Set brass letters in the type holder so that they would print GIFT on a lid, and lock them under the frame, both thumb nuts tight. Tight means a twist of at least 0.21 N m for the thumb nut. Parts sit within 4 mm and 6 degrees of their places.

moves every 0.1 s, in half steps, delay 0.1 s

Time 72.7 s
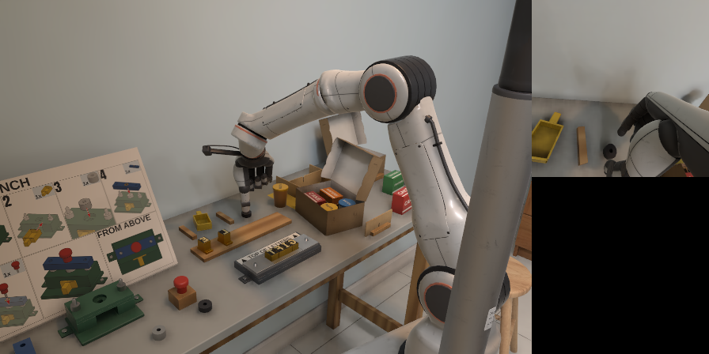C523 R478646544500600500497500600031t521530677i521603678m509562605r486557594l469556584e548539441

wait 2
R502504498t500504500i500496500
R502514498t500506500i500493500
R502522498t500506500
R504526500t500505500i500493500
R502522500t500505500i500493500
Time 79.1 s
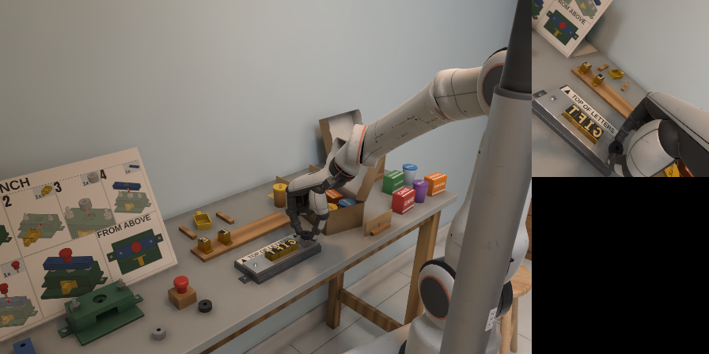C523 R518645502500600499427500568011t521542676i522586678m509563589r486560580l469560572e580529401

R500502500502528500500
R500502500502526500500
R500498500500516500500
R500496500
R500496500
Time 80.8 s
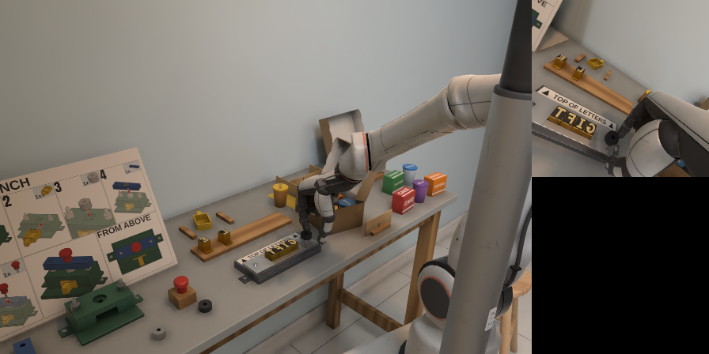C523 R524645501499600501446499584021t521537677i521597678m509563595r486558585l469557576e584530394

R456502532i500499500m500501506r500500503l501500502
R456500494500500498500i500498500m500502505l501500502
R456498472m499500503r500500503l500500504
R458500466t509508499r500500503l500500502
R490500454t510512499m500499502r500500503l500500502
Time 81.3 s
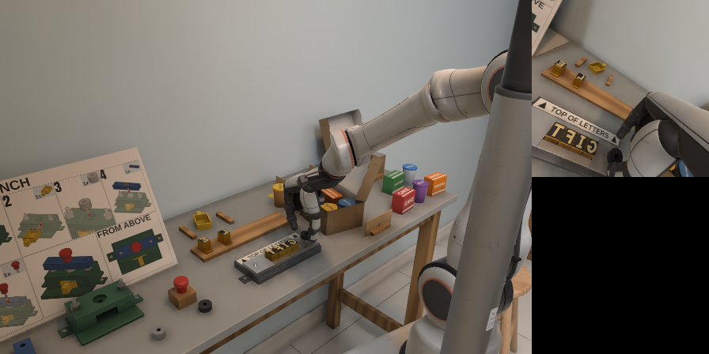C523 R514645503501600500446501584029t517529678i521596678m509563603r486558590l469557582e581529401

R526498444t506510498m500500502r500500503l501500502
R544498468t500502500m500500502r500499502
R544500506t498498500r500499502l501499501
R544502526t497497501l501499501
R544502532i499491498
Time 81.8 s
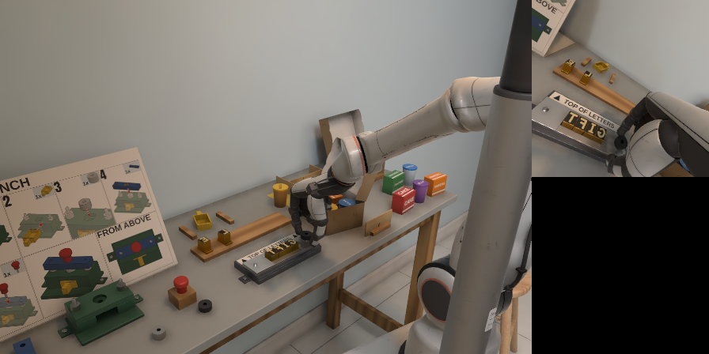C523 R520645498500600501446499584023t523539676i522604679m509562605r486557594l470556584e586530392

R512502544t499499500i500487498
R476500556i500490499
R458500532i500498500
R458500494i500502500
R456498474t503503500
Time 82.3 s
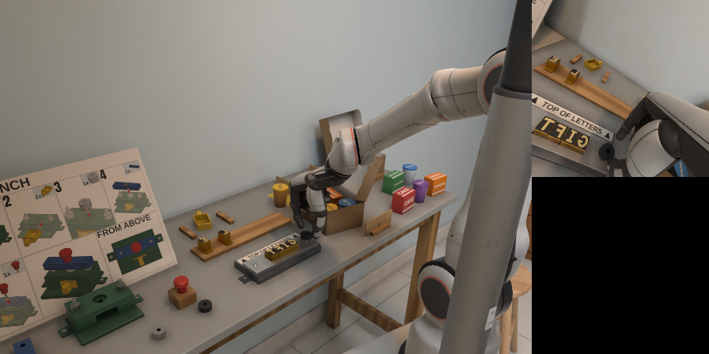C523 R519645507501600500446501584023t516533677i522593678m509562605r486557594l470555585e581529402

R460498468t508508499
R488500454t509512499
R526500444t506510499
R544498468t501501500
R546498506t498498500
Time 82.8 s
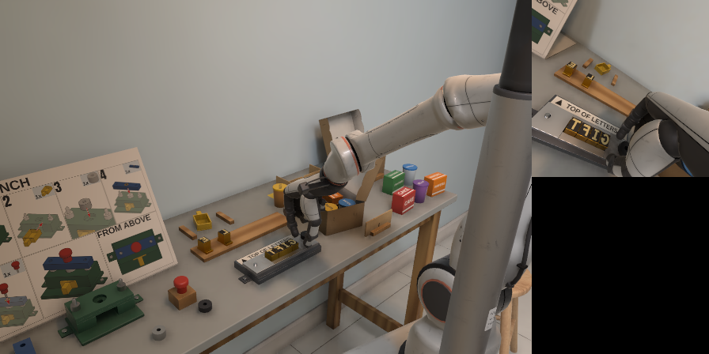C523 R517645496500600501446499584017t524540676i522595678m509562605r486557594l470555585e586530395

R546500526i499498500
R544502532i498491499
R514502544i499488498
R476502556i500490498
R458500532i500498500
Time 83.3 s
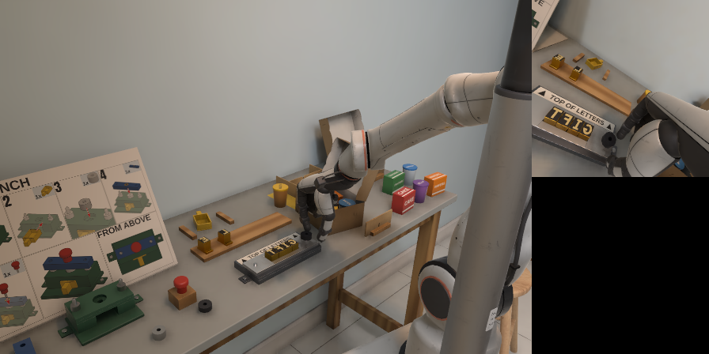C523 R523645504500600500446500584019t521538676i521594678m509562605r486557594l470555585e583530396

R456500494i500501500
R456498472
R460500468t508508500i500501500
R490500454t509512500
R526500444t506511499
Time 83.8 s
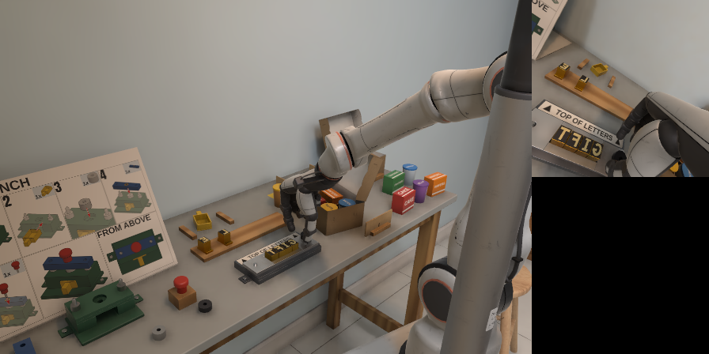C523 R513645501501600500446500584022t521535677i522595678m509562605r486557594l470555585e582529401

R544498468t501502499
R544498506t498498500
R546500526i500498500
R544502532i499492499
R514504544i499488498
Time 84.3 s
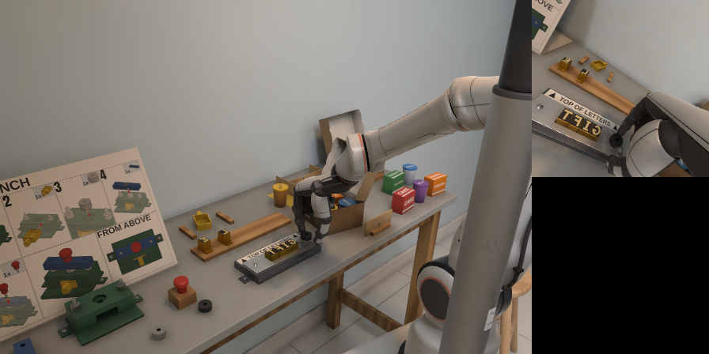C523 R523644499500600501446499584023t522538677i521603679m509562605r486557594l470555585e585530392

R476502556i500490498
R458500532i500498500
R458498494i500501501
R458498474
R460500468t509508499i500501500
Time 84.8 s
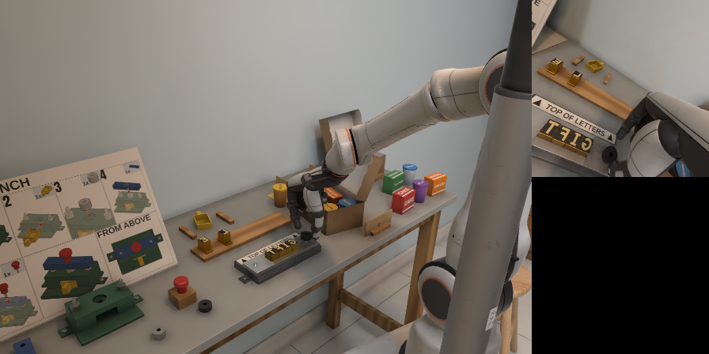C523 R517645505501600500446501584027t514530677i521595678m509562605r486557594l470555585e581529402

R490500454t510512499
R526500444t506510498
R544498468t500501500
R544498506t498498500
R544500526
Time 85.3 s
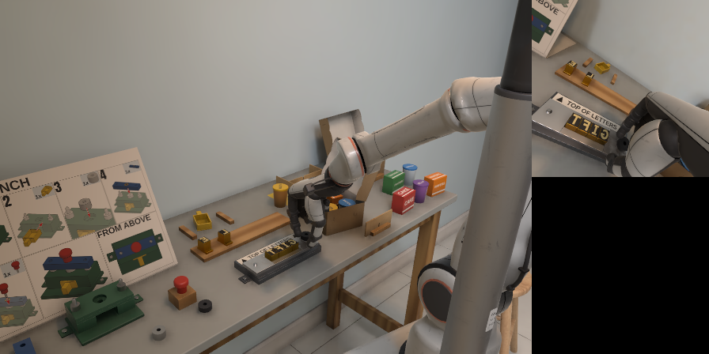C523 R518645496500600501446499584020t524540676i522600679m509562605r486557594l470555585e587530393

R544504532t498498500i499491498
R514504546i499488498
R478502556i500490498
R460500530i500498500
R456498494i500501500
